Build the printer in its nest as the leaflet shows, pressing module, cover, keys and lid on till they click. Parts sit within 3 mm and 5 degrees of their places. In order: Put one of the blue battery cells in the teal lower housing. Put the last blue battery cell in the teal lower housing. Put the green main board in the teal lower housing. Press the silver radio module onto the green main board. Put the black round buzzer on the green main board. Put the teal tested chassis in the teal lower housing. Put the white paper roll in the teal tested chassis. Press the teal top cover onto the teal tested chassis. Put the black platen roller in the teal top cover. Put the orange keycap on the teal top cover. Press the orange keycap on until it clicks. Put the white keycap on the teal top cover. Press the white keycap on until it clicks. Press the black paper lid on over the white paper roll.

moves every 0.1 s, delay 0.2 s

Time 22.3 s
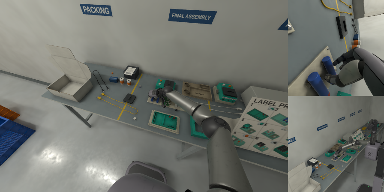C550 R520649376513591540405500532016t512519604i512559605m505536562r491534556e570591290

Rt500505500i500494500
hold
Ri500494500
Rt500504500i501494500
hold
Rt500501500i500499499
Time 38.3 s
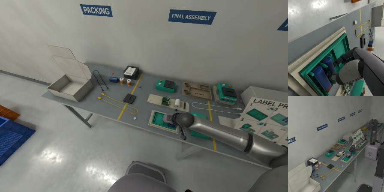C550 R543648326533588535409521535005t513526604i514551605m506538553r492536547e603580259

Rt506517494i501486495
R499499500
hold
hold
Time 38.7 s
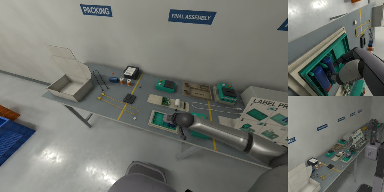C550 R543648326533588534409521535005t513526604i513551605m506538553r492536547e603580259

hold
hold
Rt504514495i502488496
Rt503512496i501490497
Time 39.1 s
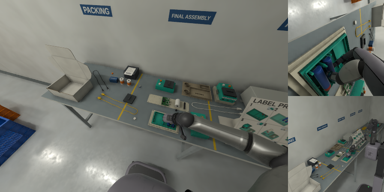C550 R543648326533588534409521534005t514526604i513551605m506538553r492536547e603580259

R500495499500500503500t503511497i501491498
R502488498500499509500
R505486496500498515500t502509497i501492497
R508488493500498520500t500506498i501493498
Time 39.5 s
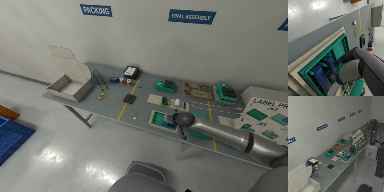C550 R543647325530589534408518534005t516527604i513552606m506538553r492536547e604579257

R510493491499498520500t499503499i501494498m500500501r500499501
R510496492500499517500m500500502r500499502
R507500494500499511500
R504506496t500505499i502487497
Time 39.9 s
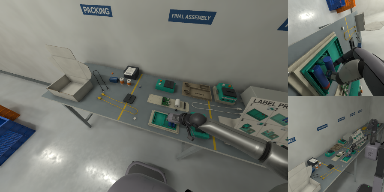C550 R545644323507593535405496531005t514528603i512555606m506538554r492536548e607578247

R502510498t500507498i503483495m500500499r500500499
R501512499t500508498i503480494
R502512499t500503499i502483495r500501499
R503512498t501501500i502486496m500500499r500501499
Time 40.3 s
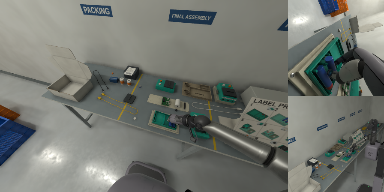C550 R546646322502594535405491531003t513531603i512557606m506538554r492535548e608579246

Rt501498501i502488497
R503508499t501496501i502489497m500500501r500499501
R503502499
R503493499t501495502i501489498m500500502r500499502
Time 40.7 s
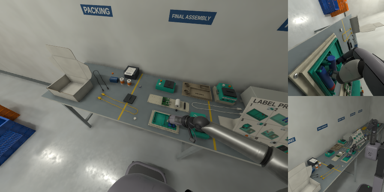C550 R546647323503593536405491531003t513533602i512559606m506538553r492536547e608580247

R503487499t501498501i502483496
R502483499t501504499i504476492
R502486499t500509497i503481494m500500499r500501499
Rt500507498i502488497
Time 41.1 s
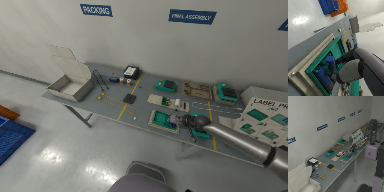C550 R546643322503594535405491531005t514528604i513554606m506537555r492535549e608578245

Rt500506498i501493498m500500498r500501498
R499499500t500505499i501494499r500500499
Rt500503499i500495499m499500501r500499501
Rt501502499i500496499m499500502r500499502
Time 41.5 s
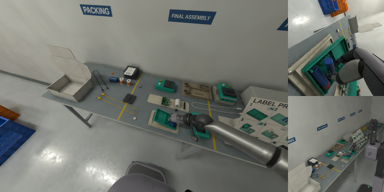C550 R546642322503594535405491531006t512527604i513553606m506537553r492536547e608577245

Rt501501499i500497499m500500502
R500501504t500501500i500499500m501500500r500501500e499505502
R502503510500500499500t500501500i500501500m501500498r500501498
R503505513t500499500i500502500
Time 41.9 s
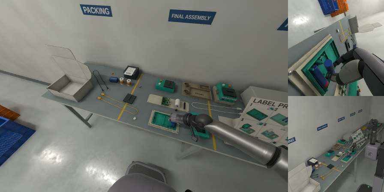C550 R546642322503594535405491531007t512525604i513554606m505537555r492535549e608577245

R503505513t500499500m499500500r500499500
R501507509i500501500m499499505r500499504
R500508504500501499500m499499506
R499510501i500499500m500500503r500499505
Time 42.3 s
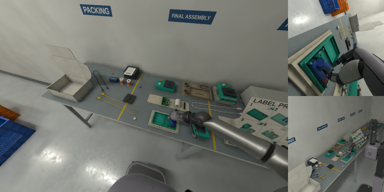C550 R548644327504594535405492531008t512525604i513556606m505537555r492535549e607579248

R499510500m500500502r500499504
R500512500t501499501m500500502
R500513500m500499503
R500514501t503499501i500498499m500500502
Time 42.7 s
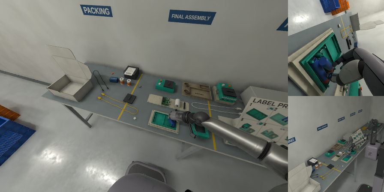C550 R548645328505593536405493532008t510525604i512556606m505536559r492534554e607579250

R500513502t504499501
R500507502t505499501i501497499m500501501
R500499502t506499501
R500492502t506498501i501497499
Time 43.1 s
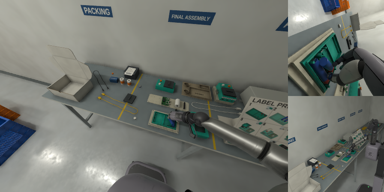C550 R548645328505593536405493532008t510525604i512556605m505536561r492534554e607579251

R500487501499499501500i500497500
R499487499i499499500
Rt498500500i499501501r500500501
Rm500500501
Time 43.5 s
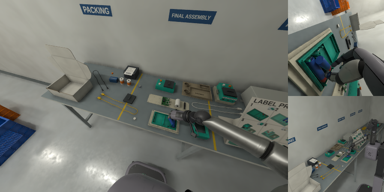C550 R548642327504594534405493531008t515524605i513553605m505536561r492534554e607578248

Ri500501500
hold
Rt499499500i500502500
R498499500499497497500t499496500i500504500
R497500500498493494500i500504500
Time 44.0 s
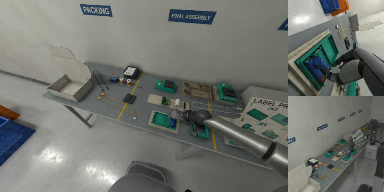C550 R548641327504594534405493531009t513524605i513554605m505536562r492534555e607577248

R495500500497487490500
R494500499496482486500
R493500498494478483500e490496525
R493500498494476481500
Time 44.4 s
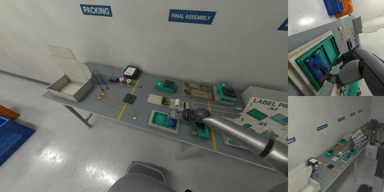C550 R547641327508594533402501521014t512520605i513558605m505536562r492534555e605576253

R493500498494475481500
R494501498494475481500
R495504498494479484500
R497508498496485488500
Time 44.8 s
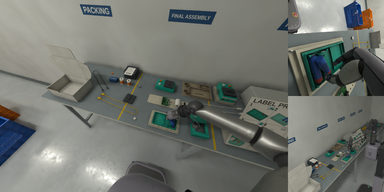C550 R545642326519593530402521495015t512520605i513559605m505536562r492534555e602575260

R499510497498492493500
R502511497
R503508497500499499500
hold
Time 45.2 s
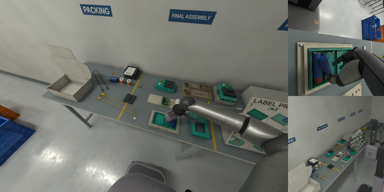C550 R545644325527591530410535474015t512520605i513559605m505536562r492534555e598573268

hold
R499500500
hold
Rt500504500i500498500
R498500499t500507500i500495500
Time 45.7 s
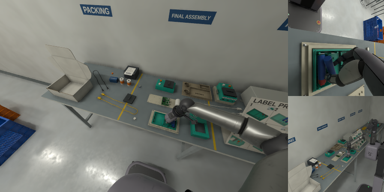C550 R546646325528591530411536473015t512520605i513559605m505536562r492534555e598573268

R497500499
Rt500506500i500495500
Rt500505500i500495500
R498492500500501500500t500503499i500497499
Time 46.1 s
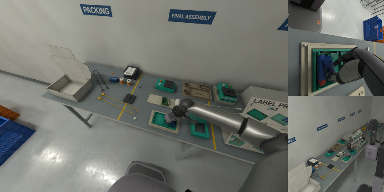C550 R545646325528591530411536473007t512526605i513555605m505536562r492534555e598573268

R497483500501502501500t501510497i501491497m500500498r500500499
R497482500505509503500t502516494i503486494m500500497r500500497
R497487500510517505500t502517493i503484494e511500483
R496494499515524507500t502518493i503483494m500500497r500500498
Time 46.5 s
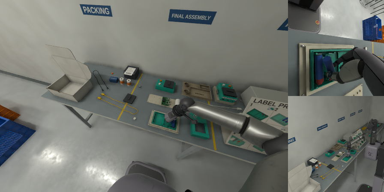C550 R545642325528591531409535477004t512527605i513553605m506537561r492534554e599572266

R495496499517527508500t502517494r500500498
R495498499516526508500m500500497r500500498
R495499500514524508500r500500498
R496503500511518506500
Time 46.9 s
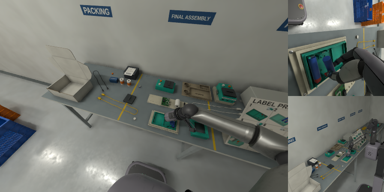C550 R544641325531587539405528512004t513528604i514553605m506537558r492534551e603573259

R496507500507511504500m500500498r500500498
R497506500
R498504500501502500500
Rm500501498r500501498
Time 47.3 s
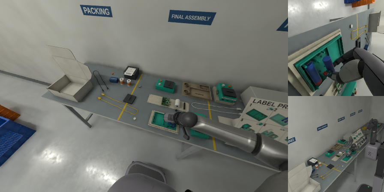C550 R543643325533585542407521530004t513528604i514553605m506537555r492534549e604577256

hold
R499499499500500500500
hold
R499500500500501500500
R500500500499502500500
R500501500498504501500
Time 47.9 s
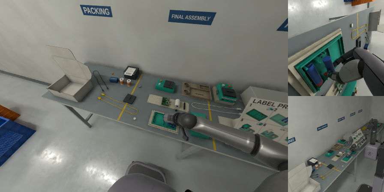C550 R543644325533585542407521531004t513528604i514553605m506538553r492535547e604577256

R501500500498504501500
R500501500
hold
R499501499
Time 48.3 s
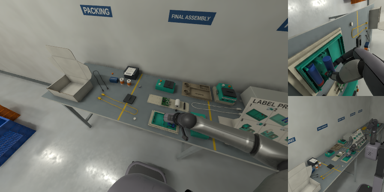C550 R543644325534586539408521534004t513528604i514553605m506538553r492535547e604577257

R499501499
R499503500
R499506500
R499508500
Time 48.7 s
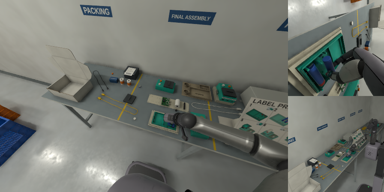C550 R544645325534586539408521535004t513528604i514553605m506538553r492535547e604578257

R499508500
R499508500
R499508500
R499508500
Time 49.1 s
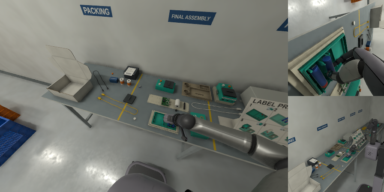C550 R544647325534586539408521534004t512528604i514552605m506538553r492535547e604579257

R500508500t505517494r500501500
R500508500
R500508500
hold
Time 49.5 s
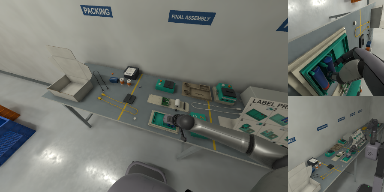C550 R543649326534586539408520534005t512528604i514552605m506538553r492536547e603580258

hold
R500504500
R500501500e500504499
hold
R500501500
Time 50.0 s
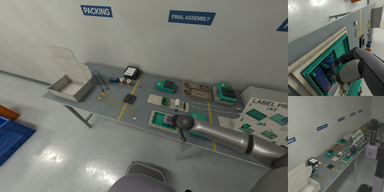C550 R543649326534585539408520535005t512527604i514552605m506538553r492536547e604580258

hold
hold
R499500500500500500500
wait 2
R499500500
hold
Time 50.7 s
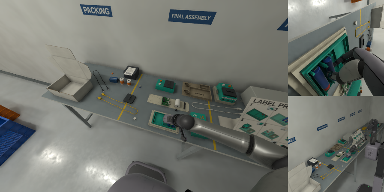C550 R543648325534586539408521534005t513527604i514552605m506538553r492536547e603580257

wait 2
Rt505518494i501485495
Rt504515495i501488496
Rt502506499i501495499
Rt500499500i501500500
Rt500498500i501502500
Rt500497500i500503500
hold
R499499500
Rt500498500i500499500
R499498500t501498500
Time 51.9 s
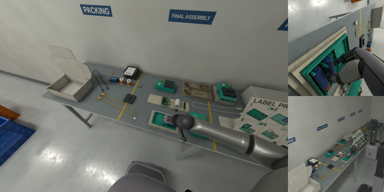C550 R543648325534586539408520534010t512524605i514556605m506538553r492536547e603580257

R501493499498500504500
R503487497496500508500
R507485494494499512500
R508488491494498515500
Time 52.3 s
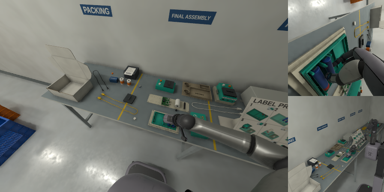C550 R544646325530588537408517534011t513522605i514555606m506538553r492536547e604578256

R508492492495499514500i500501500m500499504r500499504
R506495494497499511500i499501500m500499506r500498505
R504497497498500506500t500501500m500499506r500498506
R501499498i499501500m500500502r500499504
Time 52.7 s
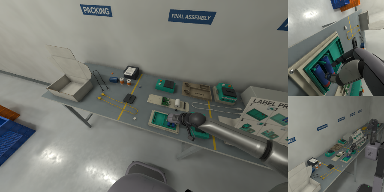C550 R546643322515594532405504532011t513522605i514555605m506537557r492535550e607576249

Rm500500502r500500503
hold
Rm500500502r500500501
Rt500501500i500499500m500500502
Rt500506499i501494499
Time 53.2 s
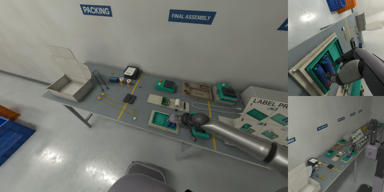C550 R546643321513594531405502532011t513523605i513556606m506536561r492534555e607576248

R498501500501499500500t500501500i500498500
R498504500
R499507499
R499509500
R499511499
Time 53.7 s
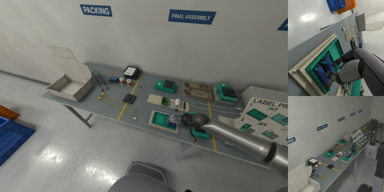C550 R546644321512594532405502531007t513525604i513554605m506536562r492534555e607576248

R500513500
R500513500i500502500
R501513500i500503501
R501512500
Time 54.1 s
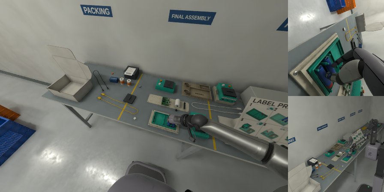C550 R546645322512593534405501531007t513524605i513552605m506536562r492534555e607577249

R501505500498500500500i500503501
R501497500
R501491500i499504501
R500486500i500503501
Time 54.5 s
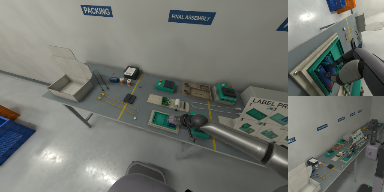C550 R546645322512594533405501531008t512524604i513553605m506536562r492534555e607577249

R499487500i499500500
Ri500498500
hold
hold
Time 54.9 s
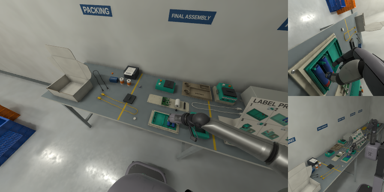C550 R546642321512594532405501531010t513524605i512556606m506536562r492534555e607575248

hold
R499487501t500498500i500502500
R498477505t500497500i500503500e501494499
R496476523501500500500e496495514
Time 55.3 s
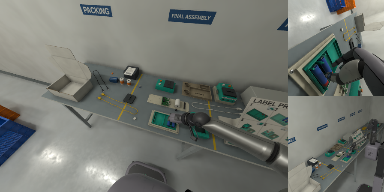C550 R546641321512594532405501531009t513524605i512554606m506536562r492534555e607575248

R494485544502499500500e489498532
R492494561503499499500e482500546
R491499568504499499500e476504549
R491500569504499499500e472508549
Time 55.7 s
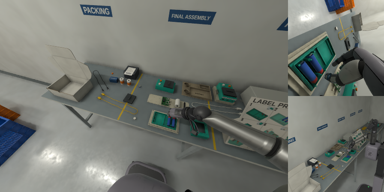C550 R545634331512594533405501531013t513521605i513557606m506536562r492534555e604573257

R491501568504499499500e468512547
R491501564504499499500
R492502557504499499500
R494506541
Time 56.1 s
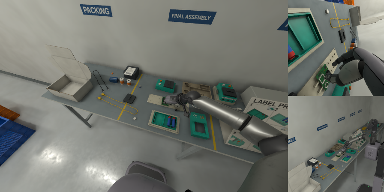C550 R543634356512592537404501529013t513521605i513557606m506536562r492534555e593577274

R497510524502500500500
R499509509
R499505502
hold
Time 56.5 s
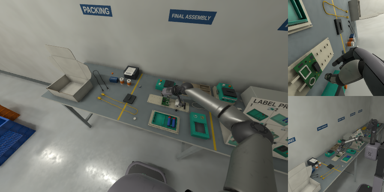C550 R541636369512591539404500529013t513521605i513557606m506536562r492534555e587580280

hold
R499499500
hold
hold
